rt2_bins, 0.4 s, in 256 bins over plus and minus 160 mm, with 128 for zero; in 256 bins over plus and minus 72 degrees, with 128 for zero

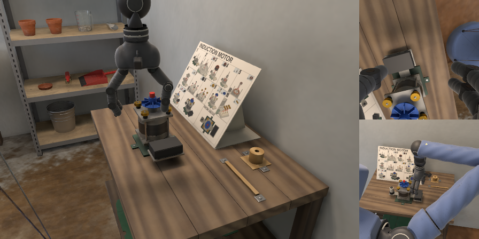R 602 -187 211, 0 -1 -100, -97 24 0, 104, tips 0 -64 177, 15 62 178, -15 62 178. Base. Camera 481 -882 542, 28 84 -47, 95 -31 0

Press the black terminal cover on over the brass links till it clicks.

0 101 122 145 129 128 112 80 128 128 128 128 128 128 128 128 128 128 128 128
